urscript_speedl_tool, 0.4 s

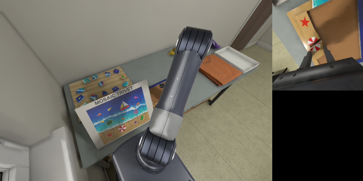R 250 737 507, 0 100 0, -42 0 91, 42. Base. Head -29 53. Camera 1590, 0 80 60, 100 0 0

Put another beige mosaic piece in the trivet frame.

speedl(in_tool([0.001, -0.001, 0.004, -0.01, -0.01, 0.01]), a=5)
rq_move(171)
set_base([0.000, 0.000, 0.000])
set_head([0.00, 0.00])
